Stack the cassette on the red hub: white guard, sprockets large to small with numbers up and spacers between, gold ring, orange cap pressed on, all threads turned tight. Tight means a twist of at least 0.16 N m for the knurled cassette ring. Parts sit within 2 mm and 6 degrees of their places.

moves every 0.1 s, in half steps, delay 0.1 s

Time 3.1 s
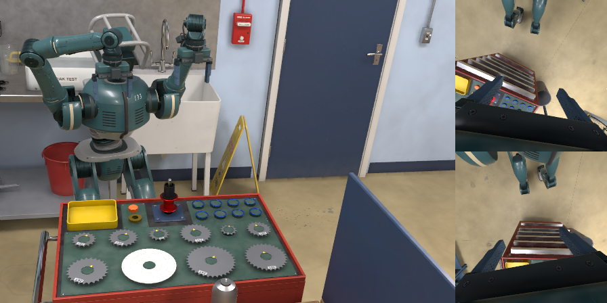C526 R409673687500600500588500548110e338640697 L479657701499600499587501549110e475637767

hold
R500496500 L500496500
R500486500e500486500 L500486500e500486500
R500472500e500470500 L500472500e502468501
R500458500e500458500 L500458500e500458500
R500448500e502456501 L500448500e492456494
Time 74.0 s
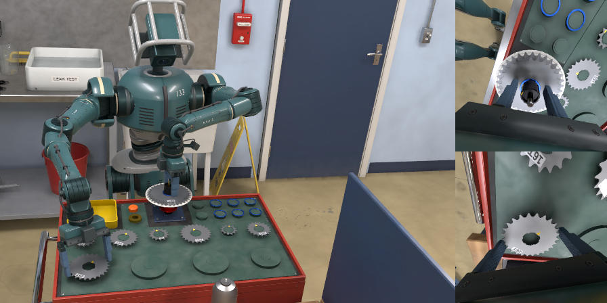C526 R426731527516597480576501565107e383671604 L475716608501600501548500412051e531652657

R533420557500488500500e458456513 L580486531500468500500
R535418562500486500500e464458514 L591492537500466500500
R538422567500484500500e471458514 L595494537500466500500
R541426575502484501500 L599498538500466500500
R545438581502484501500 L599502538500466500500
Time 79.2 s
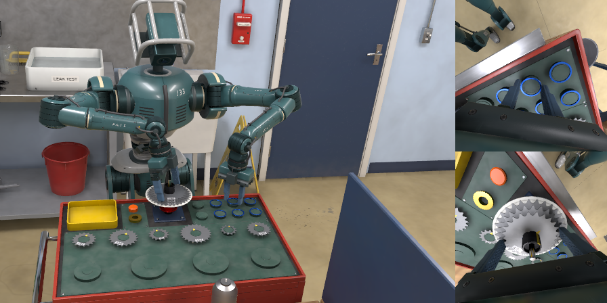C526 R470718606524597492532500595110e383656606 L524732628500600500590500457041e566657686

R497468497503508503500 L468426489
R490446487504516506500 L458412485e473454482
R480432475505522509488 L452408480e466450478
R465430453508528512500 L443408477
R454442434507532514500 L433418475
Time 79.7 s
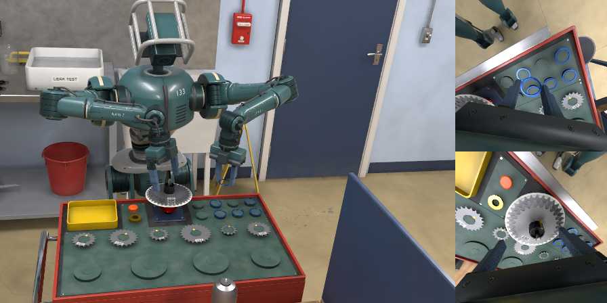C526 R466704600516598493547499588099e382649609 L512710624500600500590500457041e559646681

R444464419508532512500 L420438468
R438480412508530512500 L409454463500502500500e429472445
R437500412506526511500 L402474460e422478442
R440512413505524509500 L400488459500500500500e418490443
R445534417505522509500 L401502462e417500445
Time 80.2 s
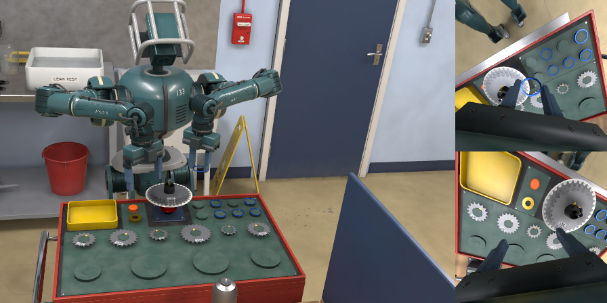C526 R450700578505600497569499573098e379650609 L489699614500600501590500456041e540640667

R448554425505520509500 L407512464500500500500
R461576443503516508500 L428532471
R473592461502512505500e501534492 L452550480
R486594477 L476550490
R495584491 L491536496
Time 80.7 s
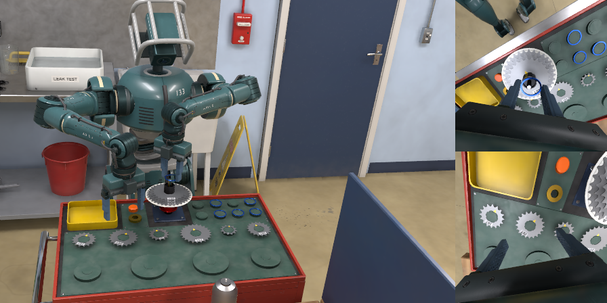C526 R441720564499600500577500563098e380658607 L472707607501600501590500456041e526645657

R499564497 L498520499
R500540500
R500518500
R500506500
hold
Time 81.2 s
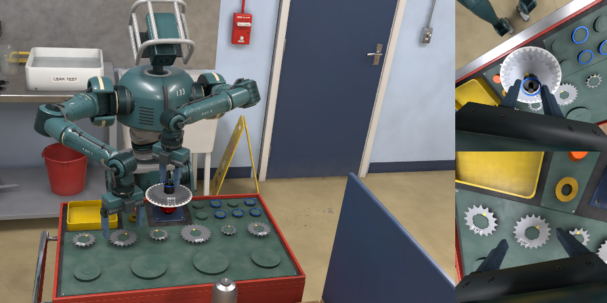C526 R441730564499600500577501564098e380663606 L472710607500600500590500456041e526646657

hold
L498502499
L498504499
L500506500
L500506500
L500504500
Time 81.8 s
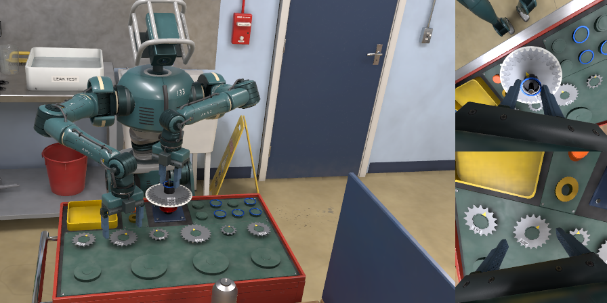C526 R441730564499600500577501564098e380663606 L472711607500600500590500456041e526646657

L500504500
L500504500
L500504500
hold
hold
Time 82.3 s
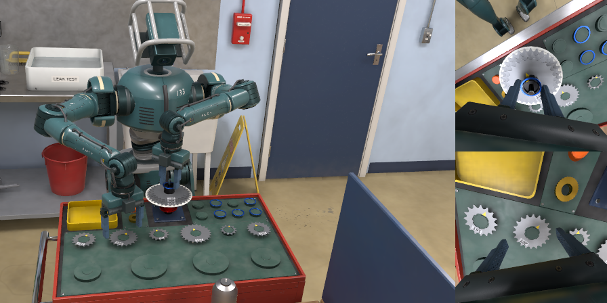C526 R441730564499600500577501564098e380663606 L472712607501600501590500456041e526647656

hold
L500510500
L500522500
L500526500e499506497
L500522500500500500510e497504497
L500512500
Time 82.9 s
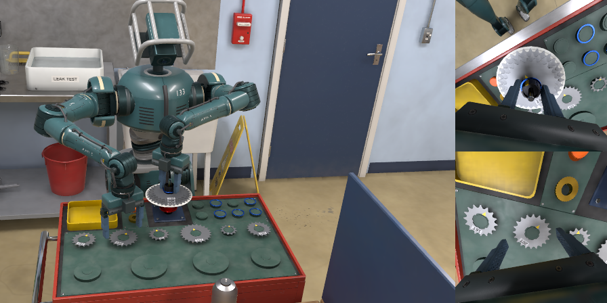C526 R441730564499600500577501564098e380663606 L472716607500600500590500456044e526648656

hold
L500502500
L500498500
L500486500
L500466500500500500540
L500440500500500500540
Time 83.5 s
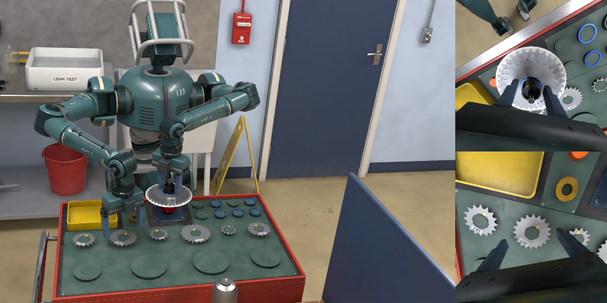C526 R441730564499600500577501564098e380663606 L472715607500600501590500456051e526647656

L504422495500500500540e493464512
L522430472500494500540
L541450447500486500538
L559476429500480500500
L567496419500478500500
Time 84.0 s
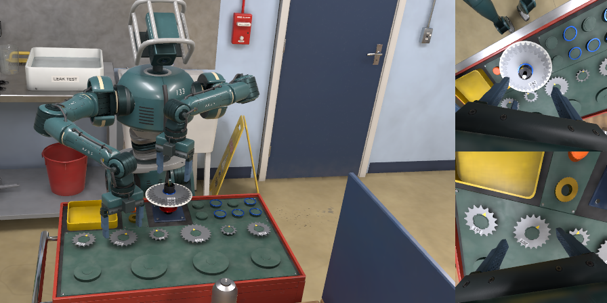C526 R441730564499600500577501564098e380663606 L478699599500600500593500462095e524644657

L568512418500480500500
L562526422499482497500e460538475
L552548437499484497500e463542479
L539566451498486499500
L522578472
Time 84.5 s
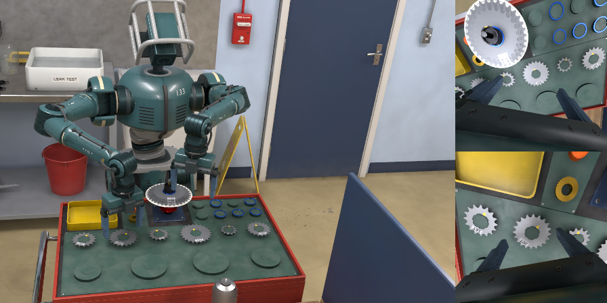C526 R441730564499600500577501564098e380663606 L494706581500600501598500479110e516655651

L510584487
L504584495
L503580499
L500570500
L500560500e501524498
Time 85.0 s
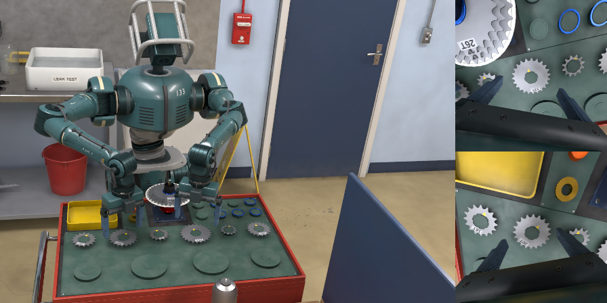C526 R441730564499600500577501564098e380663606 L496727578500600501598500481110e518666649

L498542499
L498528499
L500514500
hold
hold
